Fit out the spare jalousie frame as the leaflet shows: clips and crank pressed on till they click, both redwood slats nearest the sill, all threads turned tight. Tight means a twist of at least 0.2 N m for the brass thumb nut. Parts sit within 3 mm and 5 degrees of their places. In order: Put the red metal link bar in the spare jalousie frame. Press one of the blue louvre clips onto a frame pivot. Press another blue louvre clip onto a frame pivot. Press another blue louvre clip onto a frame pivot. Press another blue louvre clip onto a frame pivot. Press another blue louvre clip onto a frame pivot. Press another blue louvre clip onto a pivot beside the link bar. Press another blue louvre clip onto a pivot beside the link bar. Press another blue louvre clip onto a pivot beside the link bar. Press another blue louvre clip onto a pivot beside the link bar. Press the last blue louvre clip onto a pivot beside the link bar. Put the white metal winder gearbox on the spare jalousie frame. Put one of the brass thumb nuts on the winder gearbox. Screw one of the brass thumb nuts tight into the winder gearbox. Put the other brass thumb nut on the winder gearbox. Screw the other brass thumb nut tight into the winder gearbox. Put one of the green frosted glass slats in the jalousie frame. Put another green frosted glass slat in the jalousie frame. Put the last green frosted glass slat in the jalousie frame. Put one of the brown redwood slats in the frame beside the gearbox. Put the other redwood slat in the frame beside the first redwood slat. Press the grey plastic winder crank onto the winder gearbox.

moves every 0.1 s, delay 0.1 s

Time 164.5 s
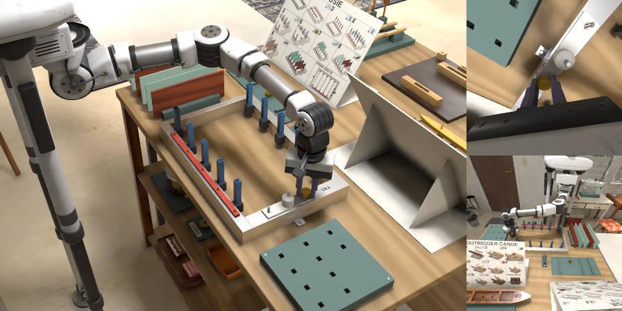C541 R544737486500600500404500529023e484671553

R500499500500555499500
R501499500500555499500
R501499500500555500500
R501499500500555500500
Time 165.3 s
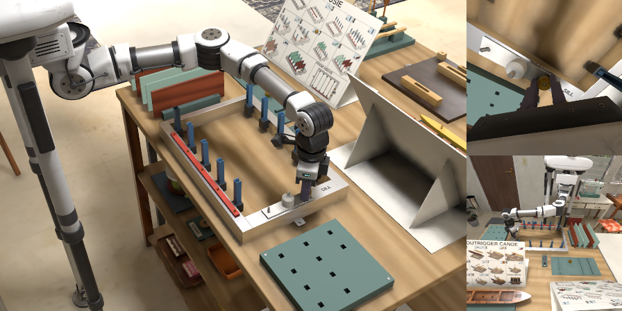C541 R544737486500600500533500594023e484674554

R501499500500513500500
hold
hold
R500500500500500500500
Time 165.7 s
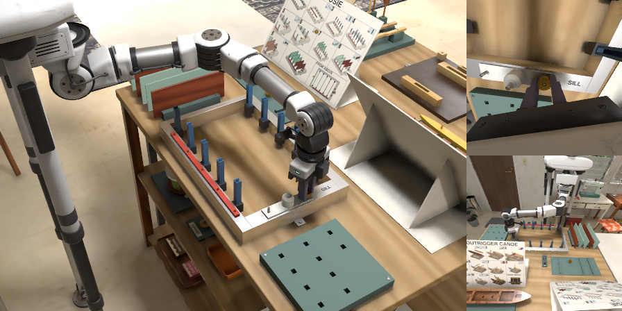C541 R544737486500600500560500580023e484674554

hold
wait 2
R500500500500496500511
R501499500500490500500
R501499500500472500500
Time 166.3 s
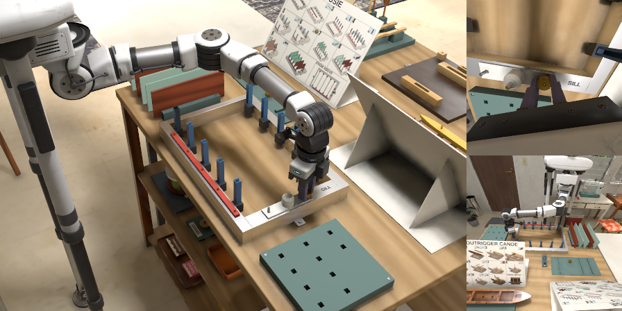C541 R544737486500600500557500582023e484674554

R501499500500454500500
R501499500500445500500
R500500499500443500500
R499500500500443500500
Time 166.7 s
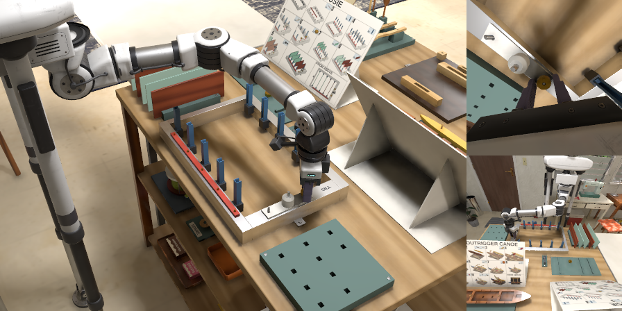C541 R544737486500600500495500600034e484673553

R499500500500443500500
R500500500500443500500
R500500499499443500500
R500501500499443500500
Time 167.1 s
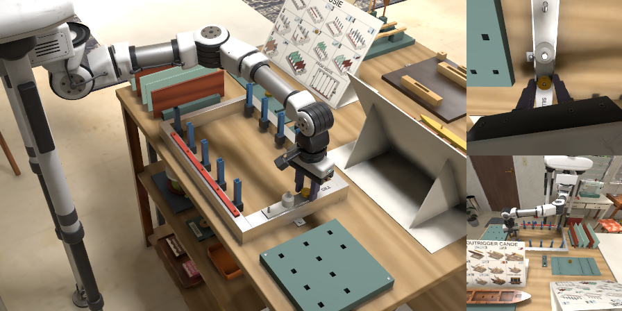C541 R544737486500600500423500563034e484672553

R500501501500443500500
R500500500500443501500
R500499499500443500500
R500499500500443500500
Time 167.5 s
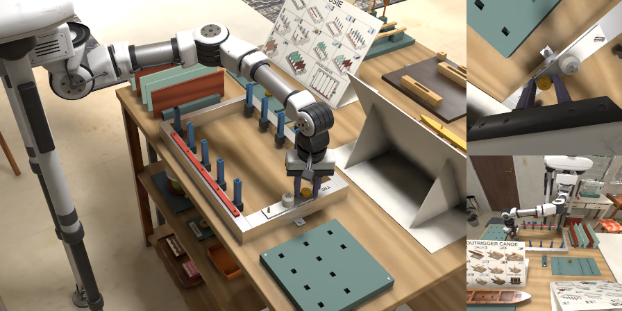C541 R544737486500600499401500485034e484671553

R500500500499443500500
R500501501499443500500
R500501500500443500500
R500500500500443500500
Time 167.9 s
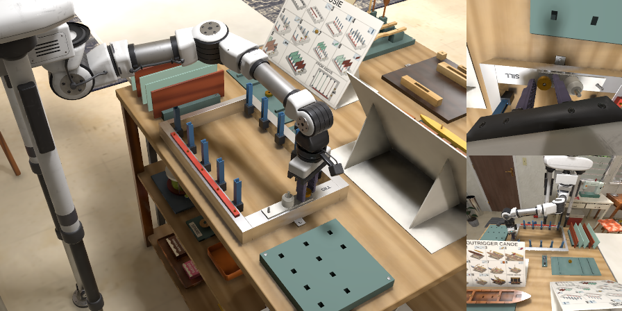C541 R544737486500600499444499417034e484669553

R500499500500443500500
R500500501500443501500
R500500500500444501500
R500500500500444500500
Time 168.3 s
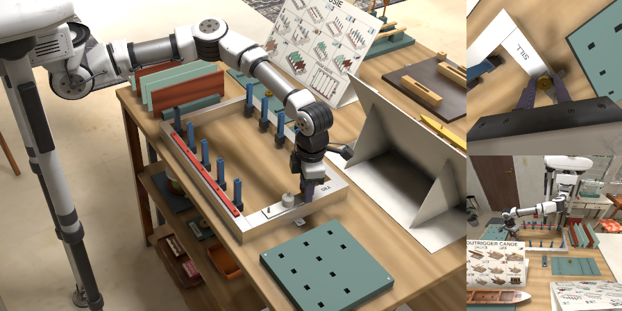C541 R544737486500600499524499403034e484666552

R500500500500443500500
R500500500500443500500
R500500500500445500466
R500500500500456500500
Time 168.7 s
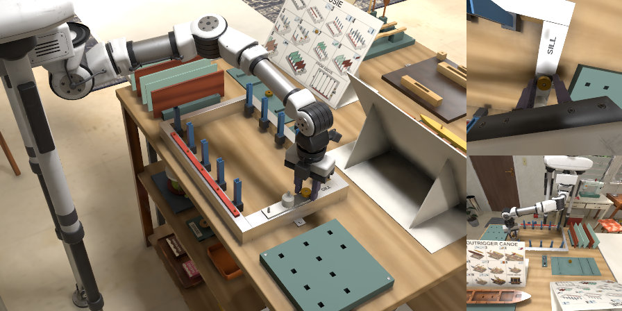C541 R544737486501600499587499452034e484664552

R500499499500470500500
R500500500500485500500
hold
hold
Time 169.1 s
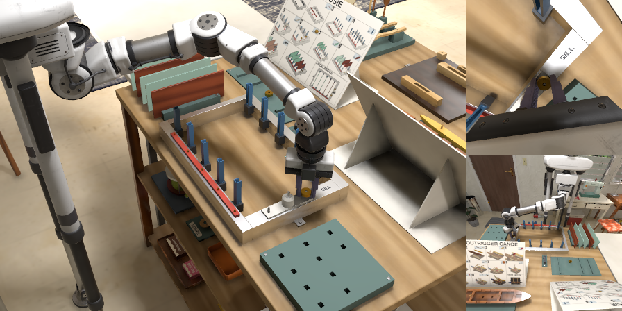C541 R544737486501600499599499487024e483662551

hold
hold
R500500500500522500500
R500500500500545500500
R500500500500554500500
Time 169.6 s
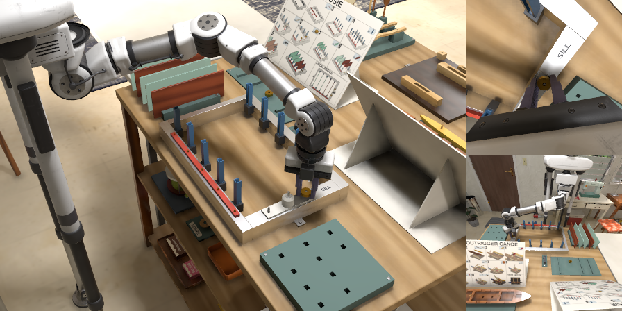C541 R544737486501600499594499467024e483662551

R500500499500555500500
R500500499500555500500
R500500500500555500500
R500500500500555500500
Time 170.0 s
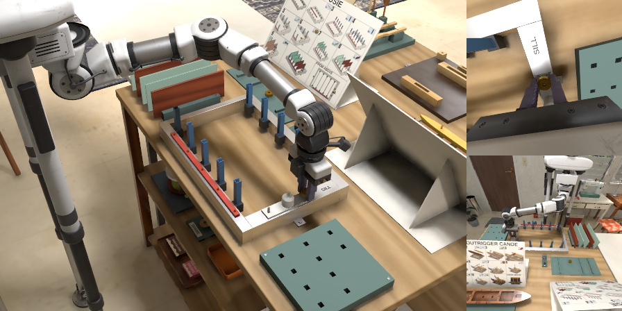C541 R544737486500600499542499409024e484665552

R500500500500555499500
R500500500500555499500
R500500500500555500500
R500500500500555500500
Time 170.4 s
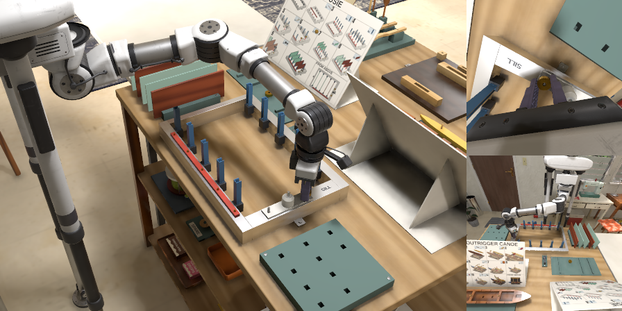C541 R544737486501600499463499407024e484668553

R500500500500555500500
R500500500500555500500
R500500500500555500500
R500500500500555500500
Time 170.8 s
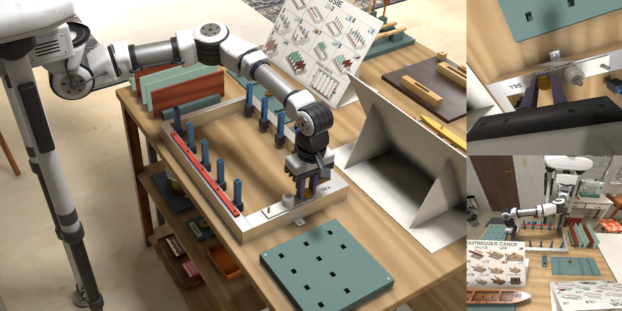C541 R544737486500600499408500462024e484670553

R500500500500555500500
R500500500500555499500
R500500500500555499500
R500500500501555499500
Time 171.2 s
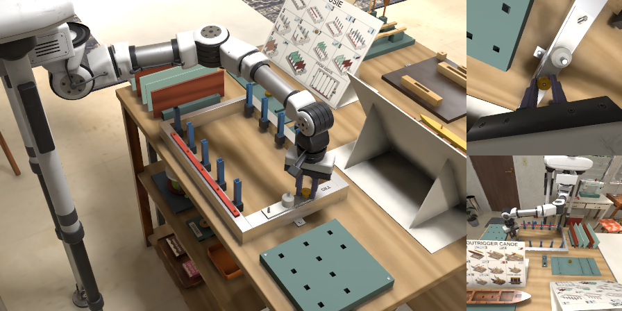C541 R544737486500600499408500540024e484672553

R500500500501555499500
R501500500500555500500
R501500500500555500500
R501500500500555500500
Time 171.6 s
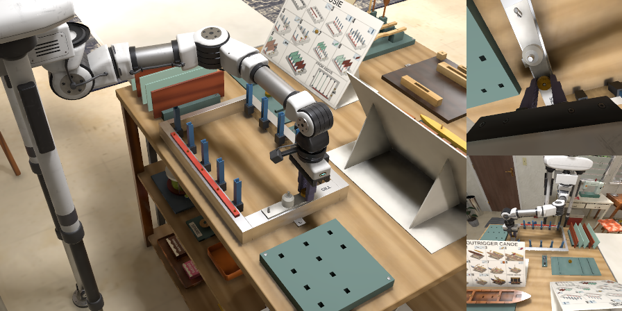C541 R544737486500600499465500594024e484673553

R501500500500555499500
R501500500500555499500
R500500500500551500500
R500500500501533500500
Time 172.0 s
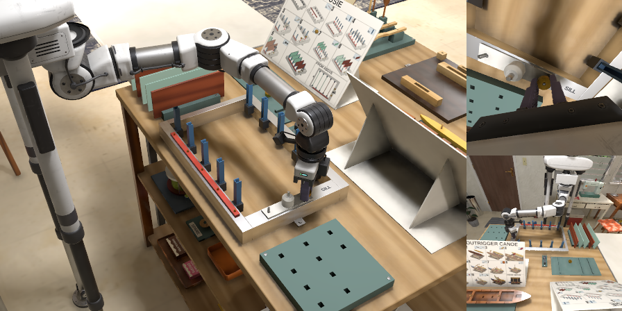C541 R544737486501600499543500590023e484674554

hold
R500500500500502500500
hold
hold
R500500500500497500511
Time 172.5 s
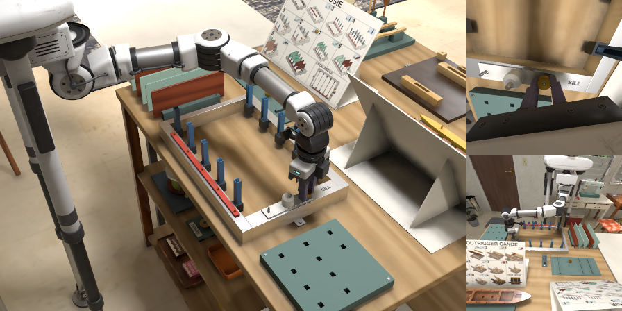C541 R544737486501600499560500580023e484674553

R500500500500491500500
R500500500500473500500
R500500500500455500500
R500500500500445500500
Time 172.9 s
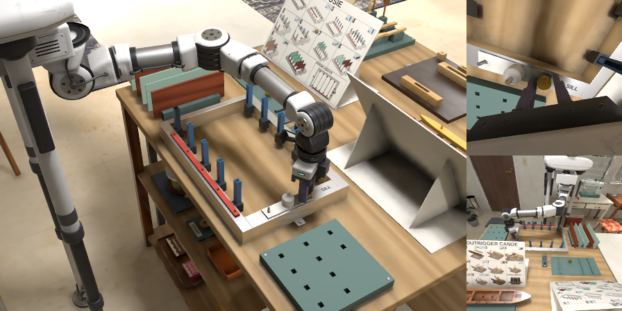C541 R544737486501600500536500593034e484674553

R500500500500443500500
R500500500500443500500
R500500500499444500500
R500500500499444500500
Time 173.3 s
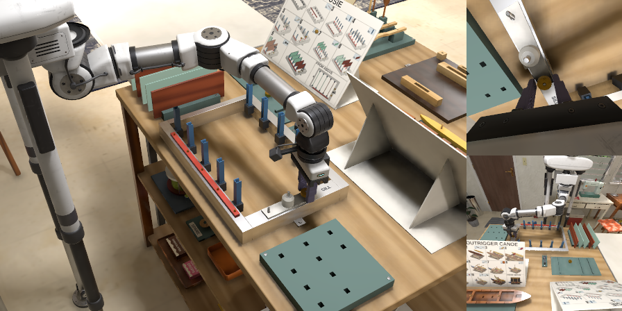C541 R544737486501600500456500590034e484673553

R500500500500443501500
R500500500500443501500
R500500500500443500500
R500500500500443500500
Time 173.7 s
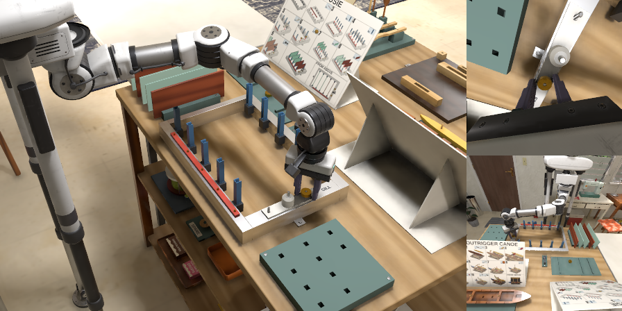C541 R544737486500600500404500528034e484672553

R500500500500443500500
R500500500500444500500
R500499500499444500500
R500500500499443500500
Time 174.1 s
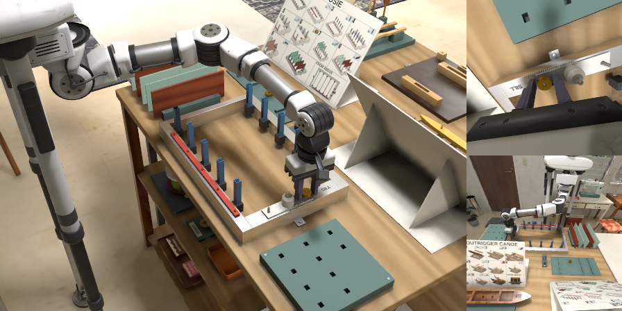C541 R544737486500600499414500449034e484670553

R500500501500443500500
R500500500500443500500
R500500499500444500500
R500500500500444500500
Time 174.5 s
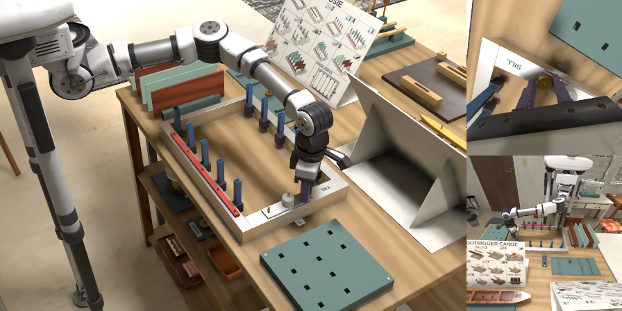C541 R544737486501600499480499402034e484668553

R500500500500443500500
R500500500500443500500
R500500500500443500500
R500500500500443500500
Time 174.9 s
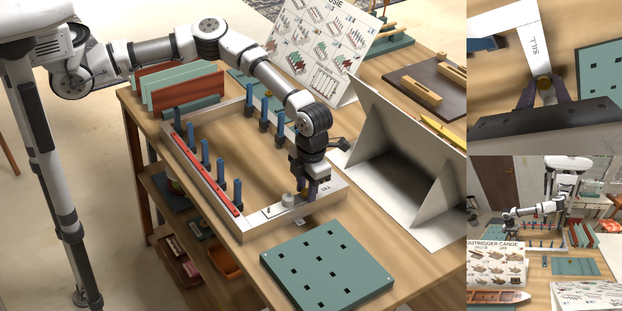C541 R544737486501600499559499419034e484666552

R500500500499446500466
R500500500499457500500
R500500500500470501500
R500500500500485501500
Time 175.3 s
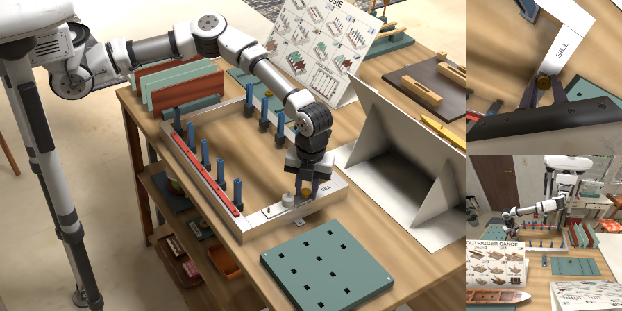C541 R544737486501600499597499476025e483663552

R500500500500495500500
hold
hold
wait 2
R500500500500522500500
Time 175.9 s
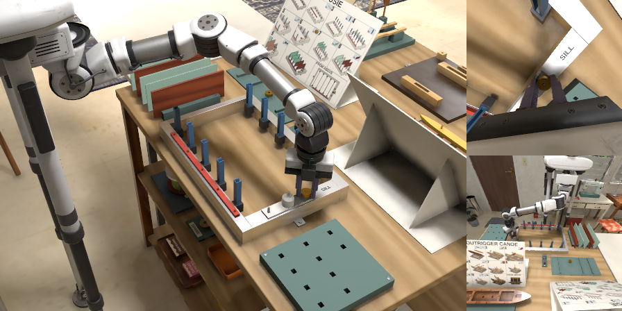C541 R544737486501600499599499485025e483663551

R500500500500545500500
R500500500500554500500
R500499500500554499500
R500499500500555499500
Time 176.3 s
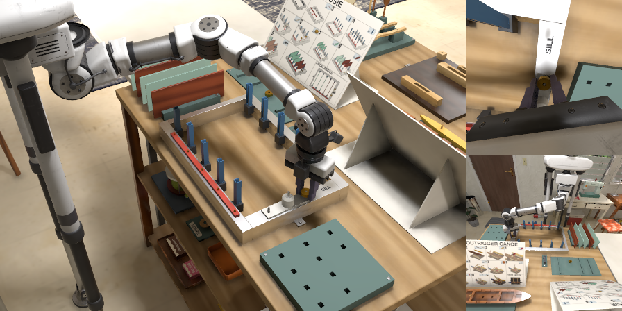C541 R544738486500600499572499431025e484665552

R500499500500555500500
R500499500500555500500
R500499500500555500500
R500499500500555500500
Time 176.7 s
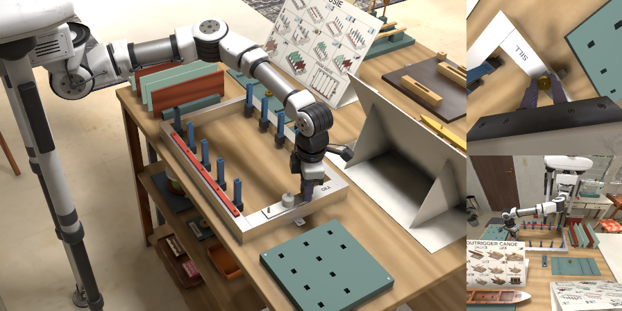C541 R544738486500600499500499400025e484667552

R500499500500554499500
R500499500500554499500
R500499500500555500500
R500499500500555500500
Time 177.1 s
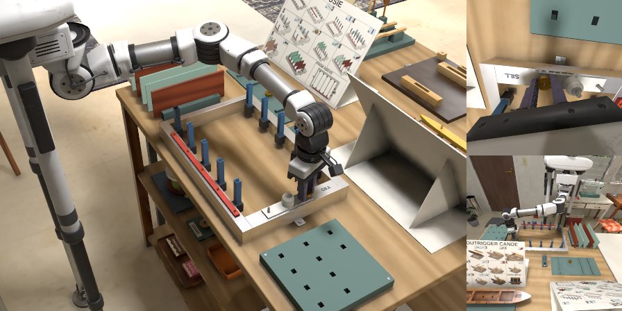C541 R544738486500600499429500430025e484669553

R500499500500555500500
R500499500500555500500
R500499500500555500500
R500499500500555499500
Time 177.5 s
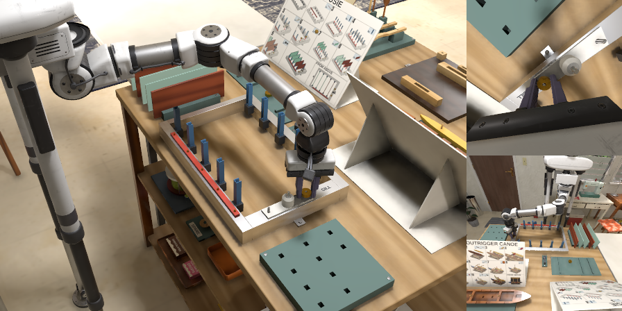C541 R544738486500600499400500502025e484671553

R500499500500555499500
R500499500500555499500
R500499500500555499500
R500499500500554499500
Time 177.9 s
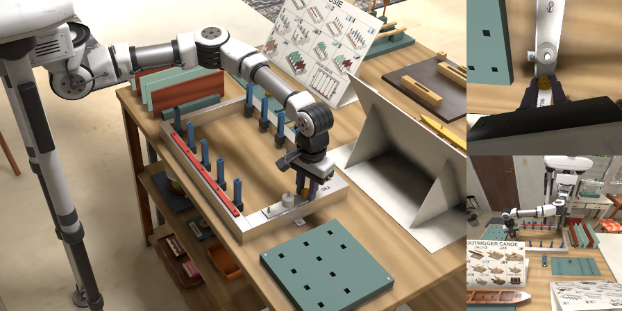C541 R544738486500600499432501574025e484673553

R500499500500554499500
R500499500500555500500
R500499500500555500500
R500499500500555499500
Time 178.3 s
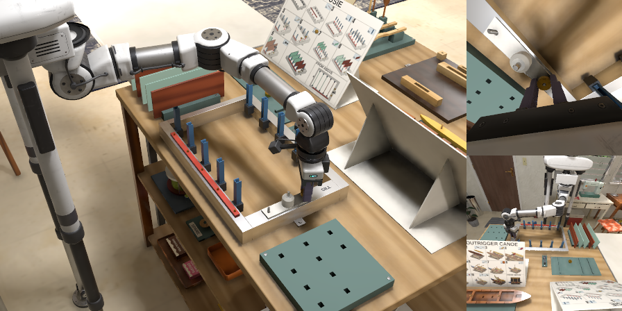C541 R544738486500600499505501600025e484674554

R501499500500551499500
R500499500500533499500
hold
R500499500501502500500
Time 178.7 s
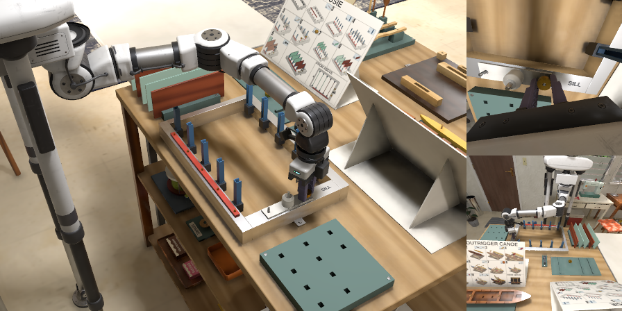C541 R544738486501600499560500580025e484674554

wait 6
R500498500
hold
hold
R500498500500497500510
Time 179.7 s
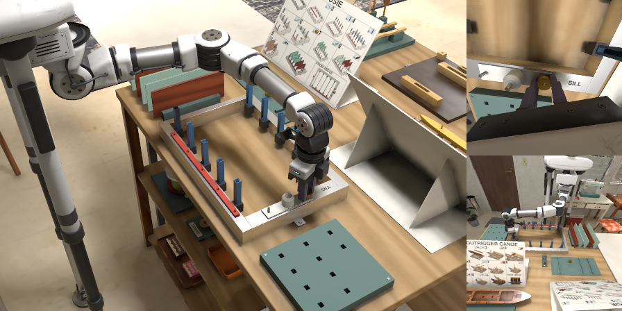C541 R544738486500600500560500580025e484674554

R500498500500491500500
R500498500500474500500
R500498500500457500500
R500499500500448500500
